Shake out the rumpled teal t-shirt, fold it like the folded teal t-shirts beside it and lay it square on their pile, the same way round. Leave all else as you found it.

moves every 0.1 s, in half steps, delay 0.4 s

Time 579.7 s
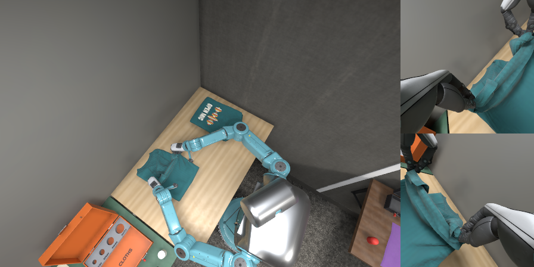C565 R457805362487599504404487525000t515538625i521552626m506553627e555766379 L427805311490599509573514433000t516461625i522447626m506450625e477787228

R471532511 L475532513
R475536511 L477536515
R475536511 L477538515
R475538511 L479538515
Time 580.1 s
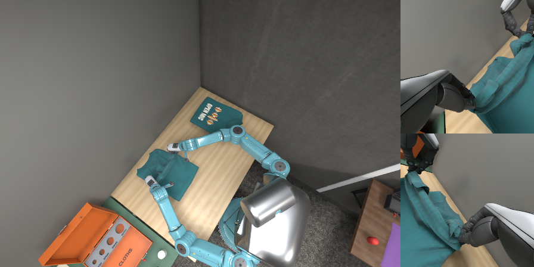C565 R449812364486599503404486524000t515538625i521552626m506553627e550769373 L421812315490599509574513434000t516461625i522447626m506450625e478786234

R476538509 L479536513
R476538509 L477536513
R475536511 L477538515
R477534511 L479536515
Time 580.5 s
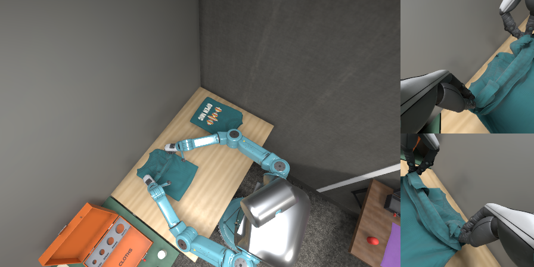C565 R444819366486599503404486524000t515538625i521552626m506553627e547772369 L416819317490599509574513434000t516461625i522447626m506450625e479785238

R486522507 L488520509
L496506502
hold
hold
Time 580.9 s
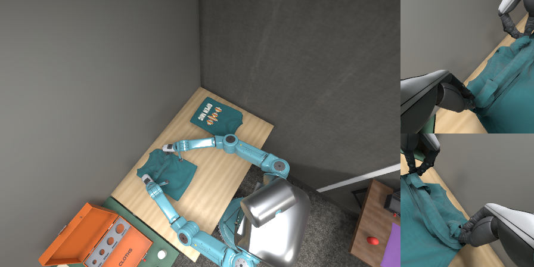C565 R439827368486599503404486524000t515538625i521552626m506553627e541775362 L412827320490599509574513434000t516461625i522447626m506450625e481782245

R500500500
hold
hold
hold
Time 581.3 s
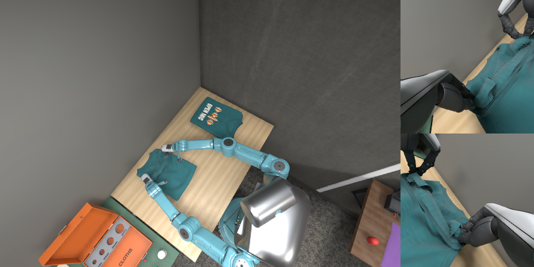C565 R437830369486599503404486524000t515538625i521552626m506553627e539775358 L410830321490599509574514434000t516461625i522447626m506450625e482779249

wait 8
R498514502 L498514502
R496524502 L496526504
R496520502 L496520504
hold
R500502500
hold
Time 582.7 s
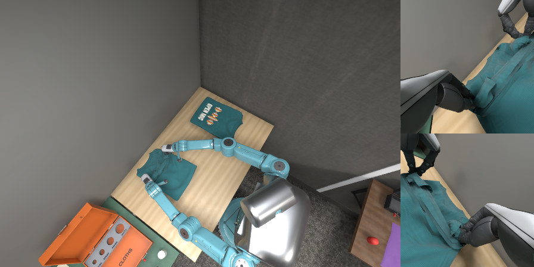C565 R437831369486599503404486524000t515538625i521552626m506553627e539776358 L410831321490599509574514434000t516461625i522447626m506450625e483779250

hold
L500500500
hold
Rt505541477i497473485m499485491 Lt505459477i496528485m499512492
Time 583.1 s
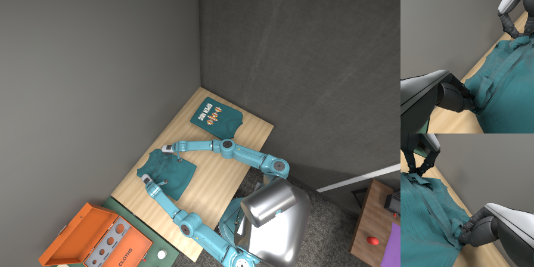C565 R437833370486599503404486524000t515538625i521552626m506553627e538776356 L409833322490599509574514434000t516461625i522447626m506450625e484776254

Rt502522489i499490494m499497495 Lt502478489i498509495m498500496
Rt500496498i500510499m498512499 Lt500505498i499491499m499486500
Rt500484499i500519500m498514499 Lt500518500i499483499m501484501
Rt500481500i499519499m499516500 Lt501522501i500483499m501479502
Ri500512500m500510500 Lt500516501m500488501
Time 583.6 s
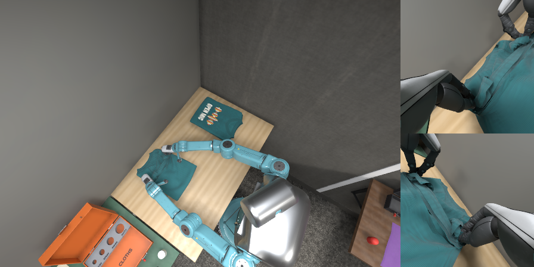C565 R437833370486599503404486524000t515538625i521552626m506553626e538776356 L409833322490599509574513434000t515460625i522447626m505450625e484776253

Rt500495500i500503500m500504500 Lt500505500i500496500m500495501
hold
Ri500498500 Li500501500m500501500
Ri500499500 Li500501500
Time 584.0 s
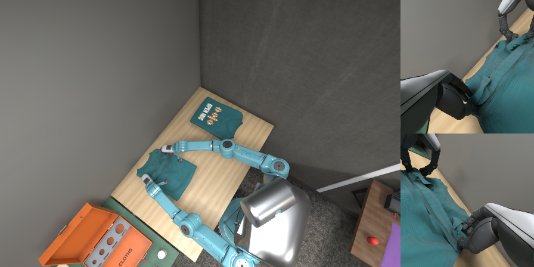C565 R437833370486599503404486524026t516527624i521569625m504567625e538776356 L409833322490599509574514434024t515473625i521432625m504434625e484776253

hold
Rt500505500i500497500m500499500
Rt500510499i500494499m500497500
Rt500512498i500492498m500496499
Rt500496500i500503500m500501500
Rt500492501
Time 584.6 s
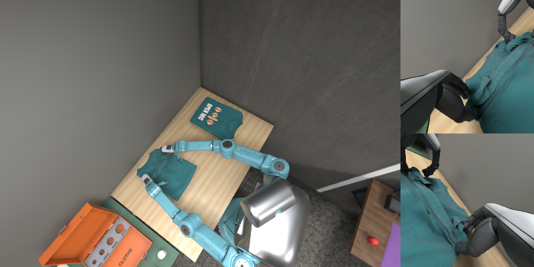C565 R437833370486599503404486524034t516523624i521571625m504571625e538776356 L409833322490599509574514434034t515478625i521429625m504429625e484776253

hold
R498486500 L498486500
R496462502502500502500 L496462502502500502500
R494442504502500504500 L494444502504500504500
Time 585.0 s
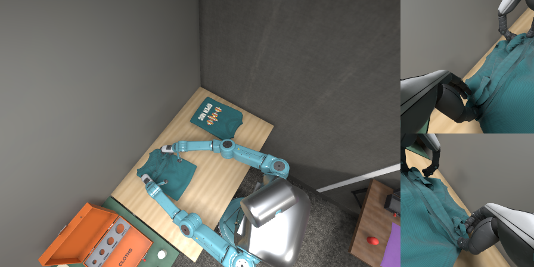C565 R437833370486599503404486524025t516529623i521567625m504569625e538776356 L409833322490599509574514434034t515478625i521429625m504429625e484776253

R494436504502500504500e505468522 L494438502504500504500
R506448496500500502500 L506450496e482504467
R529472483498500498500 L531472485498500498500
R547488472498500496500 L551490474496500496500
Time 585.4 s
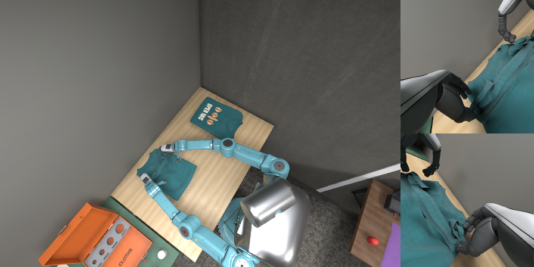C565 R436828370485599504404485524033t515523624i521571625m504571625e538775357 L409828322489599510573515434034t515478625i521429625m504429625e483777251

R554494468498500496500 L555494471496500496500
R554494468498500494500 L555494473496500496500
R552496468498500494500 L555494473496500496500
R552494468498500494500 L553494472496500496500
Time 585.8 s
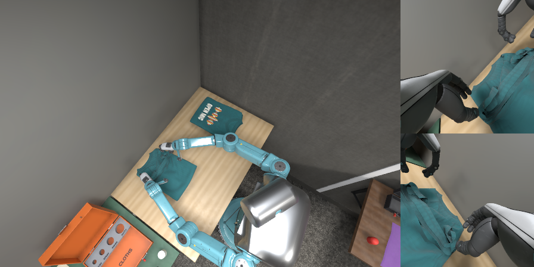C565 R439819368485599504404484524033t515523624i521571625m504571625e541770364 L413819320488599510573516434034t515478625i521429625m504429625e479780243

R552494468498500494500 L553494472496500494500
R552494468498498494500 L553492474
R552494468498498494500e525492521 L553494472496500496500
R552492468498500494500e523490519 L555494473496500494500
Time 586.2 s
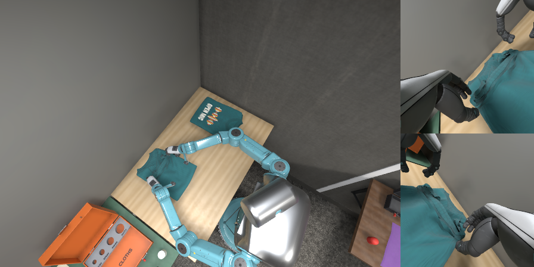C565 R451818361488599503404487524033t515523624i521571625m504571625e550771373 L425818314490599508574512434034t515478625i521429625m504429625e479788232

R552492468498500494500e521494517 L555494473496500494500
R551494470498500494500e521498515 L553494472496500496500
R551494470498500494500e519498513 L553492474496500496500
R552494468498500494500e518496511 L553492472496500496500
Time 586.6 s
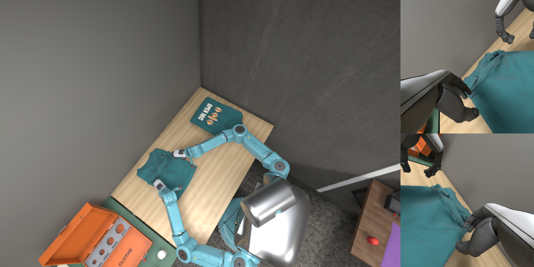C565 R462816354492600503403491524033t515523624i521571625m504571625e556771378 L436816308493600506574509434034t515478625i521429625m504429625e479793224

R552494468498500494500 L553494472496502496500
R550494468498500494500 L553494472494502494500
R551494470498500494500 L553494474494500494500
R539496476 L543496480
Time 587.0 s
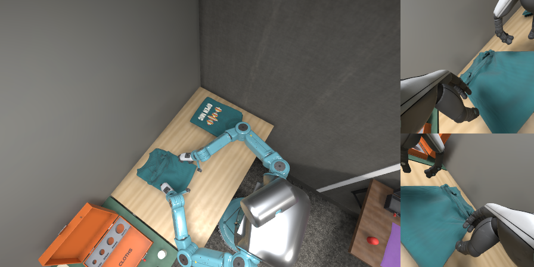C565 R474815348495600502403495524033t515523624i521571625m504571625e561770381 L448815302496600503575505434034t515478625i521429625m504429625e480796219

R519498487 L521498489e498498492
hold
R500500502498500498500
hold
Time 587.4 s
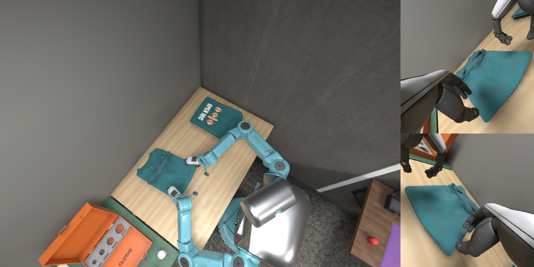C565 R485814341499600501403499524033t515523624i521571625m504571625e564770383 L460814297500600500574501433034t515478625i521429625m504429625e482798215

hold
R498520502500502500500 L498522500
R496542504500506500500 L496544500500498500500
R496554506500508500500 L496554500500496500500
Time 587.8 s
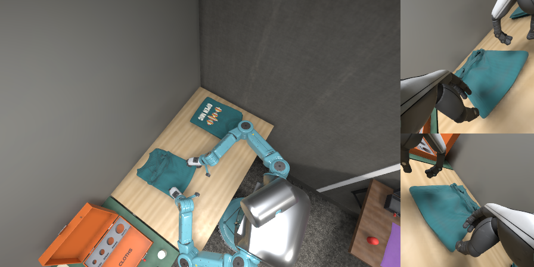C565 R486814341500600500403500525033t515523624i521571625m504571625e565770384 L461813296500600500574500433034t515478625i521429625m504429625e481798214

R498552506500508500500e498520494 L496552502500496500500
R498552504500508500500 L496550502500496500500
R496548506500508500500 L496550500
R498542502 L498542500
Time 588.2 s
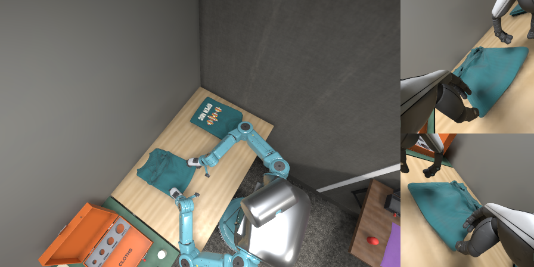C565 R486819341500600500404500527033t515523624i521571625m504571625e565772383 L461819296500600500575500434034t515478625i521429625m504429625e483800213

R500532500 L498532500
R502528500 L500528500
R500526502 L500526500
R500526500 L500526498
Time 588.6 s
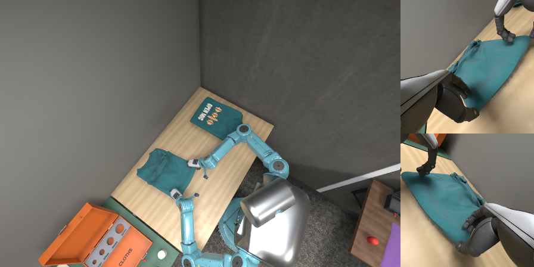C565 R485830342500600500405500533033t515523624i521571625m504571625e565777382 L460830296500600500577500436034t515478625i521429625m504429625e486804211

R500526500 L500526500
R500516500 L500516500
L500506500
Lm500499500
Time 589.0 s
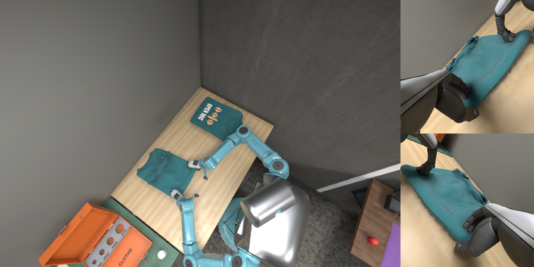C565 R485836342500600500405500533033t515523624i521571625m504571625e566781381 L460836296500600500577500436034t515478625i521429625m504429625e488806210

Rm500500501
Rt500502500i500498500m500498500 Lt500497500i500502500m500502500
Rt500504500i500496500m500496500 Lt500494500i500505500m500504500
Rm500495500
Rt500504500i500496500 Lt500495500i500505500m500504500
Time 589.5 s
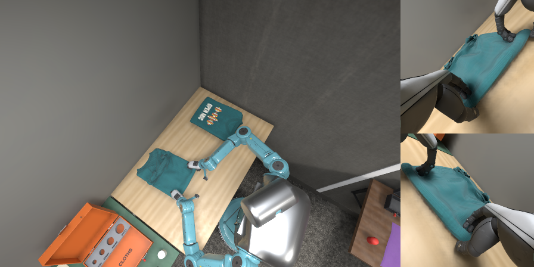C565 R485838342500600500405500533033t515523624i521571625m504571625e566782380 L460838296500600500576500436033t515478625i521429625m504430625e489807209

Rt500503500i500496500m500496500 Lt500495500i500505500m500504501
Rt500503500i500496500m500495500 Lt500495500i500505500m500504501
Rt499503500i500496500 Lt500495500i500506500m500505500
Rt499504500i500495500m500495500 Lt500495500i500506500m500506500
Ri500495500m500495500 Lt500494500i500507500m500506500
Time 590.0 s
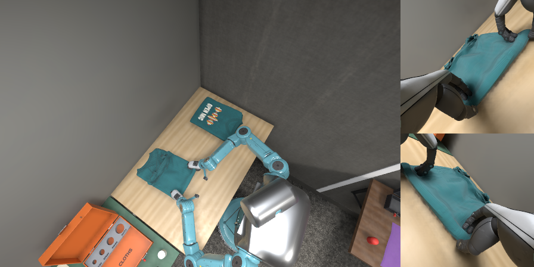C565 R485838342500600500405500533024t516527624i521567625m504566625e566782380 L459838296500600500576501436023t515472625i521434626m504434625e489807209

Rt500504500i500495500m500495500 Lt500494499i500508499m500506499
Rt500505500i500494500m500495500 Lt500493499i500509499m500507499
Rt500505500i500493500m500494500 Lt500493499i500509499m500506499
Rt500506499i500492499m500494499 Lt499498499i500503499m500506500
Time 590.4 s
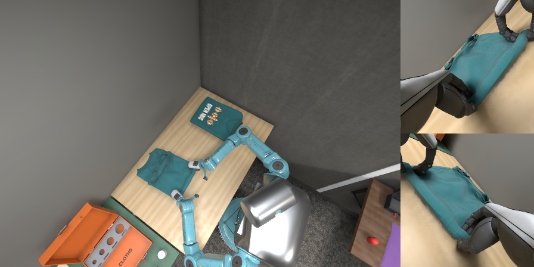C565 R485838342500600500405500533019t515529624i521564626m504563625e566782380 L459838296499600500576501436015t515468625i521438626m504438626e489807209

Rt500507499i500491499m500493499 Lm500506500
Rt500503499m500498499 Lm500507499
Rt501519494i498487495m500493497 Lt500488497i499508498m500504498
Rt504535486i497477489m501487494 Lt502472490i498518493m501508495
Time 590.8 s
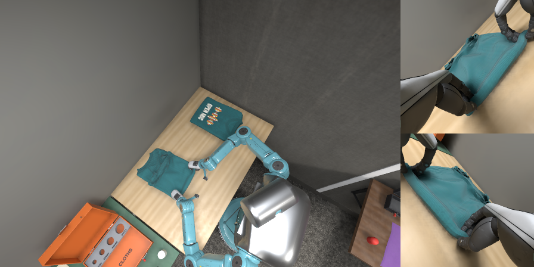C565 R485838342500600500405500533012t515531625i521559627m504558626e566782380 L459838296499600500577501436007t516466626i521443627m504444626e489807209

Rt506545476i497471483m501483491 Lt505459480i498527487m501513492
Rt505541477 Lt505457476i498528484m501515491
R502506500 Lt506457476
Rm497487493 Li498529484
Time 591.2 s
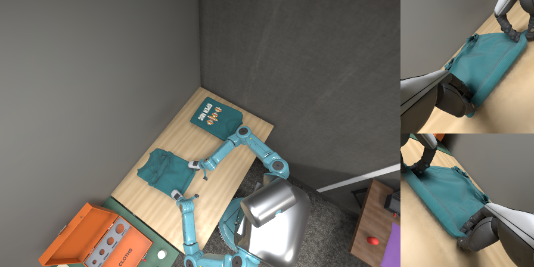C565 R485838342500600500405500533008t515532625i521554626m504556626e566782380 L459838296499600500576501436007t515467625i521444626m504447627e489807209

hold
Rt504540477 Li497528485
Ri497472484m500486493 Lm497514492
Rt504541477i497471484
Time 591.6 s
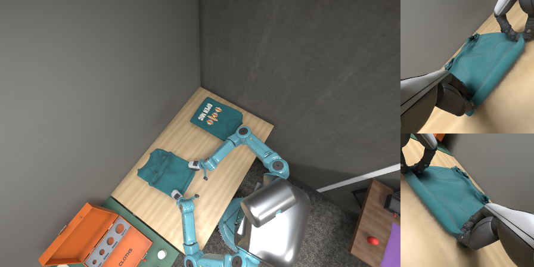C565 R485838342500600500405500532001t518537624i521552626m509552624e566782380 L460838296500600500576501436002t516464625i521446626m506447626e489807209

Li497528484
R502502502500500500500 L500500500t505457476m501515492
R500490502502500502500 L498488500500500500500i497529484
R500478502 L498476500502500502500
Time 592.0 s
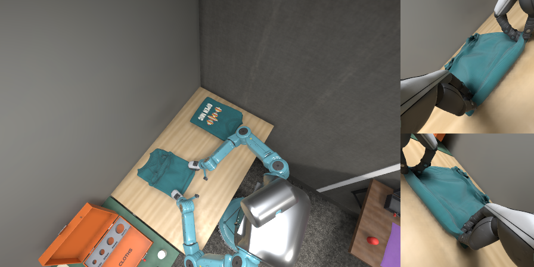C565 R485838342500600500405500532001t517537624i521553626m505552625e566782380 L460838296500600500577500436002t517464625i521447626m507448625e489807209

R500470502502500504500e500482506 L498470500504500504500
R500466502502500504500 L498468502504500504500t505456476
R498466502502500504500 L498466502502500504500
R496468500502500504500 L498466502502500504500
